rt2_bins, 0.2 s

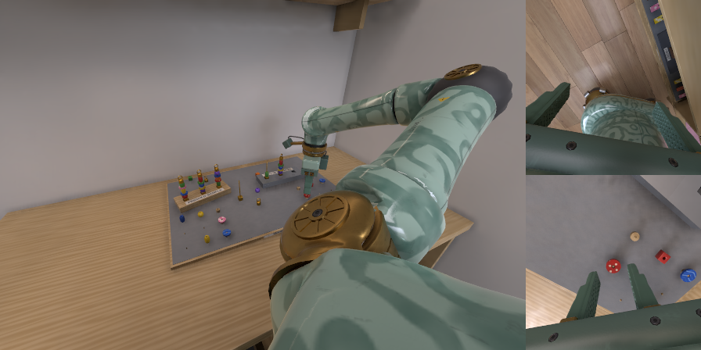R 150 -646 909, 0 0 -100, -4 -100 0, 38. L 384 147 582, 0 0 -100, 0 -100 0, 110. Base. Head -74 32. Camera 139 -86 1286, 24 -82 -53, -96 -28 0

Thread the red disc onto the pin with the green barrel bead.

0 128 128 117 128 128 128 168 128 128 128 128 128 128 0 128 128 128 128 128
